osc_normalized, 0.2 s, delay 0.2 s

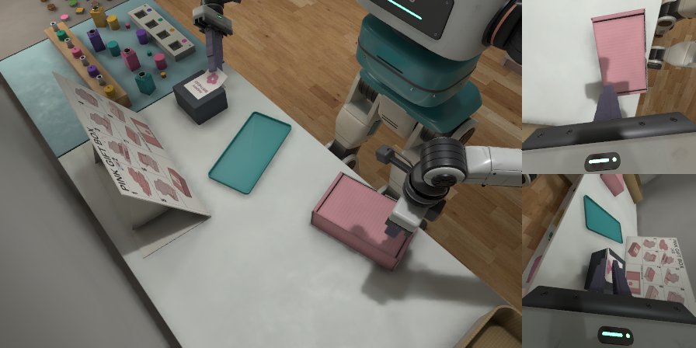R 407 -392 97, 51 72 -48, 67 2 74, 15. L 421 290 138, 2 -7 -100, -96 -29 0, 0. Base. Camera 828 430 910, -31 -46 -84, -79 61 -5

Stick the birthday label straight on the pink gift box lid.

[0.000, 0.000, 0.000, 0.000, 0.000, 0.000, 0.86, 0.000, 0.000, 0.000, 0.000, 0.000, 0.000, 1.00, 0.000, 0.000, 0.000]
